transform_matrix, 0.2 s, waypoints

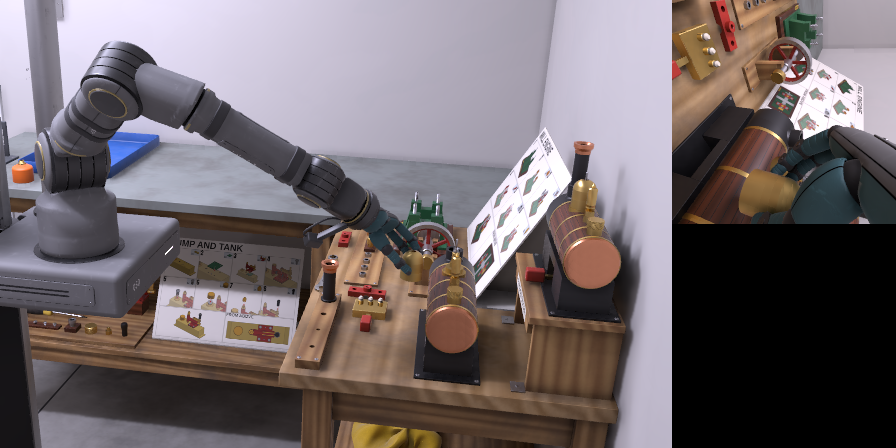R 628 -13 158, 66 -17 -73, 25 97 0, 31, tips 13 17 104, 20 60 105, 5 60 105. Base. Camera 654 -1158 636, -12 93 -34, 99 14 4
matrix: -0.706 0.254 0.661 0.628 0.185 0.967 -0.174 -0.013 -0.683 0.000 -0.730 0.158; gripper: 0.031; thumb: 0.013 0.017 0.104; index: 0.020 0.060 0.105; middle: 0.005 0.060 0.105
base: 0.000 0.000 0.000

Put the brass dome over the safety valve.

matrix: -0.717 0.255 0.648 0.670 0.194 0.967 -0.166 0.024 -0.669 0.006 -0.743 0.210; gripper: 0.016; thumb: 0.014 0.025 0.103; index: 0.019 0.054 0.104; middle: 0.005 0.055 0.104
